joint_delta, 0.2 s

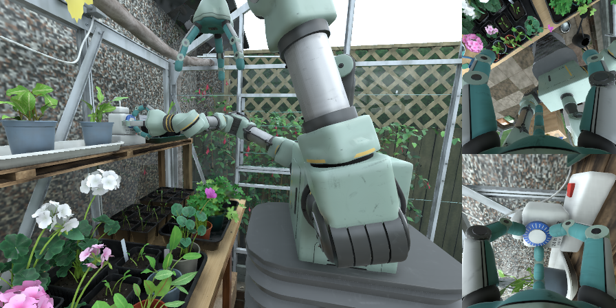R joints 114 36 -98 111 48 -94 -34, 669 -150 1301, 100 -7 0, 3 45 -89, 41, tips 0 -32 133, 24 13 132, -23 14 132. L joints 163 -1 -120 52 -90 164 -112, 312 19 1437, 0 -1 -100, 0 -100 1, 142, tips 0 82 147, 71 -41 147, -71 -41 147. Torso joints 348. Camera 164 538 1315, 19 -97 -16, -98 -19 2

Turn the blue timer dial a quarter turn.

R499500501501498498503485t500509496i487495493m512490492 L500500500500500500501500
